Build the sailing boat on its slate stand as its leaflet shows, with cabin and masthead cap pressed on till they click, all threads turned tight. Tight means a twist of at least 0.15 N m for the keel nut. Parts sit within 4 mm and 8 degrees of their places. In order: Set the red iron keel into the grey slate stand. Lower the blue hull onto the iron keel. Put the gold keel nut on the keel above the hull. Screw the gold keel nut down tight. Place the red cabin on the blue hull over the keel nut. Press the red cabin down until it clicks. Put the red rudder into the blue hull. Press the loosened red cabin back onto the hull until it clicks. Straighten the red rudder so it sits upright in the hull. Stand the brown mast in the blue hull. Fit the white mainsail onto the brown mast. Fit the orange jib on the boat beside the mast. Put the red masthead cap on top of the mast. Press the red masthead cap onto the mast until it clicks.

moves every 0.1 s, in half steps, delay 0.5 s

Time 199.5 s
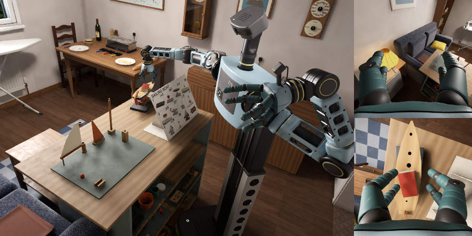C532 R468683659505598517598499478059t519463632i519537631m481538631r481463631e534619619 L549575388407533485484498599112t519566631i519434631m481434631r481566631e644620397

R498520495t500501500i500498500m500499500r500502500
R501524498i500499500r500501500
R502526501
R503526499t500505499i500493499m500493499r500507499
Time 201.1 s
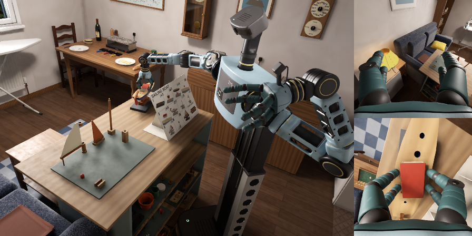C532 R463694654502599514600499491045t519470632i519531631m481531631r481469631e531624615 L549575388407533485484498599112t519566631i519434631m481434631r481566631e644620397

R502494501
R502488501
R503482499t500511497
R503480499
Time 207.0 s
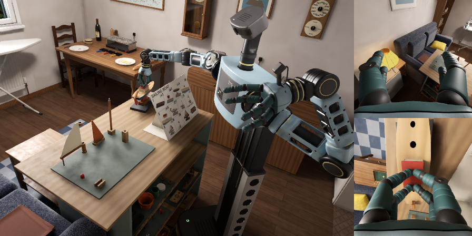C532 R461688651494600502594506467000t519493632i519507631m481507631r481493632e533622617 L549575388407533485484498599112t519566631i519434631m481434631r481566631e644620397

R500528500t500502499i500497499m500497499r500504498
R497534501t500508496i500490495m500490495r500512494
R496536500t500519490i500475484m500474484r500527483
R496542500t500528481i500463470m500463470r500539468
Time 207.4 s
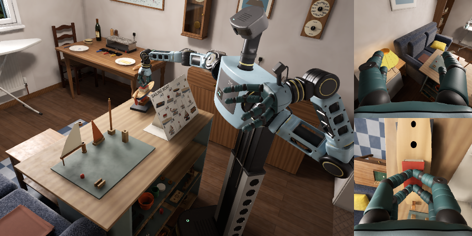C532 R461689651494600502594506467000t519494630i519505630m481505630r481495631e533622617 L549575388407533485484498599112t519566631i519434631m481434631r481566631e644620398

Rt500528481i500462469m500462469r500540467
Ri500463469
Ri500462469r500540467
hold
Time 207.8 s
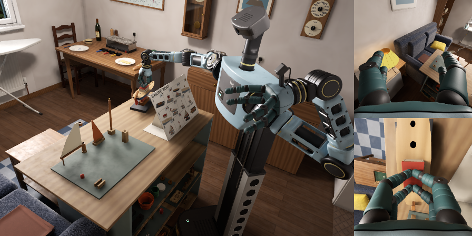C532 R462689651493600503594508466000t518494630i519505629m481505629r481494630e532623617 L551575387407532485484498599112t519566631i519434631m481434631r481566631e644620398

hold
hold
hold
R496532500
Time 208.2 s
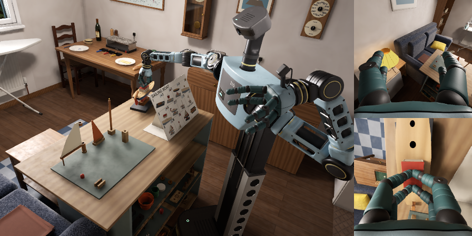C532 R462689651492600503594508466000t519495630i519504629m481503629r481494630e532623616 L551575387406532485484497599112t519566631i519434631m481434631r481566631e644620398

R497522501
R496512500
R497504501
R497494501
R500486500t500527482i500463470m500464470r500540468
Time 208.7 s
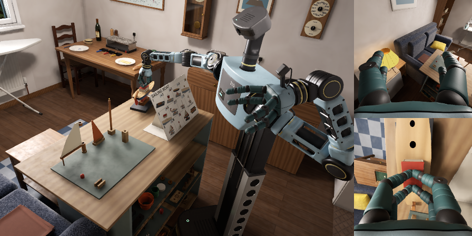C532 R462689651492600503594508466000t518495630i519504629m481503629r481494630e532623616 L551575387406532485484498599112t519566631i519434631m481434631r481566631e644620397

R503484499t500515490i500475482m500476482r500527481
Rt500491500i500505498m500505498r500497497
Rt500477502i500528502m500528502r500474501
Rt500475502i500530502m500529502r500471501
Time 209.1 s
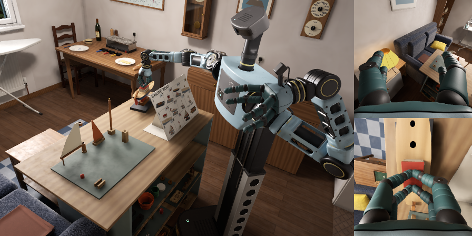C532 R461689651494600502594507466000t518495630i519504629m481504629r481495630e533622617 L550575388407533485484498599112t519566631i519434631m481434631r481566631e644620397

Rt500480501r500476502
R500500500t500490500i500512500
hold
hold
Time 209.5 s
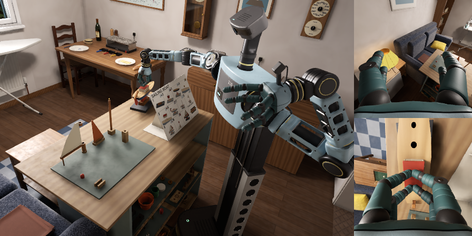C532 R461687651494600502594506467008t519486630i519510629m481511629r481489629e533621618 L549575388407533485484498599112t519566631i519434631m481434631r481566631e644620397

Rt500499500
hold
hold
hold
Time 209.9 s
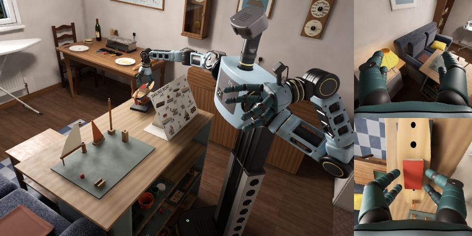C532 R461687651494600502594506467051t519466631i519533631m481533631r481466631e533621618 L549575388407533485484498599112t519566631i519434631m481434631r481566631e644620397

hold
R503510499504500495500
R503522499508500490500t500501500i500498500m500498500r500502500
R501528498513500488500i500499500m500499500r500501500
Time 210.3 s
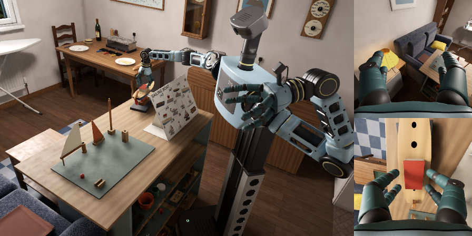C532 R461687651494600502594506467053t519466631i519534631m481534631r481466631e533621618 L549575388407533485484498599112t519566631i519434631m481434631r481566631e644620397

R499528497516500487500
R499524497514500486500t500502500i500497500m500497500r500503500
R500520496511500489500t500501500i500499500m500499500r500501500
R501512498
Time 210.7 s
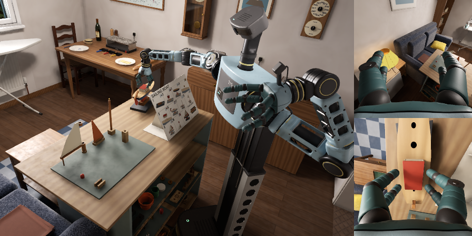C532 R461688651495600503594506467053t519466631i519534631m481534631r481466631e533622617 L549575388407533485484498599112t519566631i519434631m481434631r481566631e644620397

hold
R503502499
Rt500505500i500495500m500495500r500505500
hold
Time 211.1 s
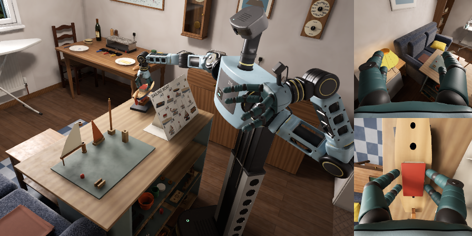C532 R461693651504599511594500467049t519467631i519532631m481532631r481468631e528625613 L549575388407533485484498599112t519566631i519434631m481434631r481566631e644620397

Rt500502500i500499500m500499500r500501500
Rt500501500i500498500m500498500r500503500
hold
Rt500502499i500497499m500497499r500504499
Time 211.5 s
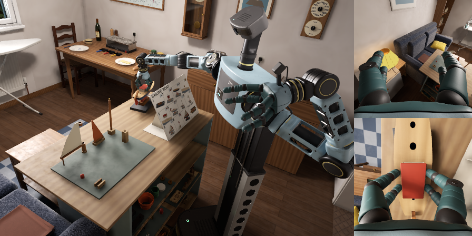C532 R461694651505599512594500467047t519468631i519531631m481531631r481468631e527626612 L549575388407533485484498599112t519566631i519434631m481434631r481566631e644620397

Ri500497500m500498500
R502496501
R503492499t500501500m500498500
R503490499
R503490499
R503490499i500497499
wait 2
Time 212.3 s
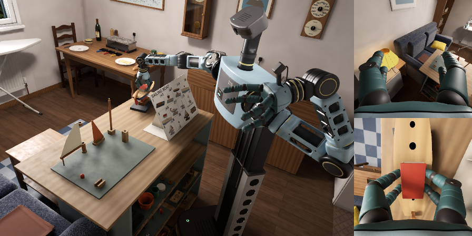C532 R461694651505599512594500467042t519471631i519529631m481529631r481471631e527626612 L549575388407533485484498599112t519566631i519434631m481434631r481566631e644620397

hold
R503500499t500503500i500494499m500495499r500505499
R503504499i500493499m500494499r500506499
Rt500501500i500498500m500498500r500502500
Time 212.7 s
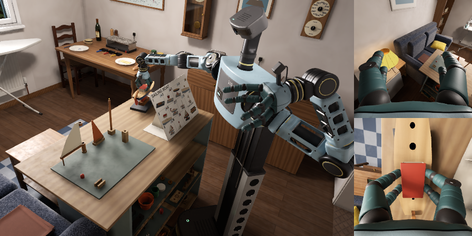C532 R461693651505599512594500467042t519471631i519529631m481529631r481471631e528625613 L549575388407533485484498599112t519566631i519434631m481434631r481566631e644620397

Rt500498500i500502500m500502500r500498500
Rt500496500i500504500m500504500r500496500
Rt500495500i500505500m500506500r500495500
hold
hold
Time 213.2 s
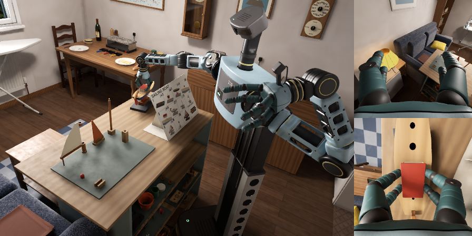C532 R461693651505599512594500467041t519471631i519529631m481528631r481471631e527626613 L549575388407533485484498599112t519566631i519434631m481434631r481566631e644620397

hold
R503496499t500498500i500502500m500502500r500498500
R503482499r500498500
R501466496503500499500
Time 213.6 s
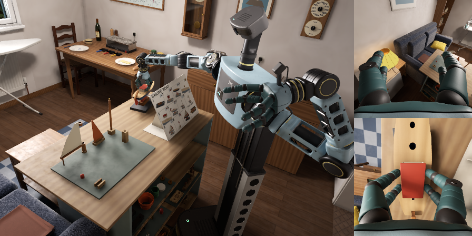C532 R461694651505599512594500467050t519467631i519533631m481532631r481467631e527626613 L549575388407533485484498599112t519566631i519434631m481434631r481566631e644620397

R496458481507500498500
R491458462515500495500t500501500i500499500m500499500r500501500
R480470433524500494500t500505499i500493499m500493499r500507499
R474484411530500490500t500505500i500495500m500495500r500505500
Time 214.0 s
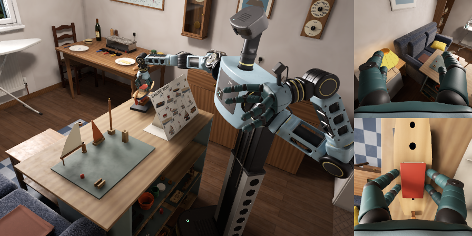C532 R461693651505599513594500467054t519465631i519535631m481535631r481465631e527625613 L549575388407533485484498599112t519566631i519434631m481434631r481566631e644620397

R466494397534500489500t500505500i500495500m500495500r500505500
R464498392537498488500t500503500i500495500m500495500r500505500
R464498392537498488500t500504500
R467496396537498488500t500504499i500494499m500495499r500506499
